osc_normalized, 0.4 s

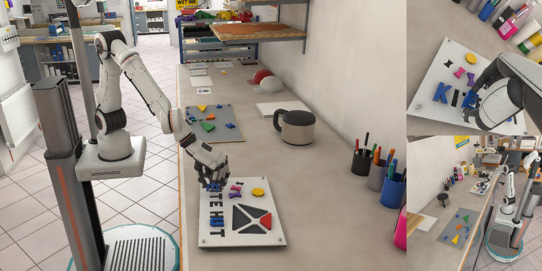R 479 -378 74, 0 -1 -100, 95 -32 0, 25, tips 21 34 176, 21 97 178, 9 64 89, -15 61 79, -31 59 72. Base. Camera 378 -1397 764, 6 90 -43, 100 -9 -4

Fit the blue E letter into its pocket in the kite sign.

[0.033, -0.287, -0.088, 0.005, -0.010, 0.308, 0.86, 0.000, 0.000, 0.000, 0.000, 0.000, 0.000, 0.000, 0.000, 0.000, 0.000, 0.000, 0.000, 0.000, 0.000, 0.000, 0.000, 0.000, 0.000]
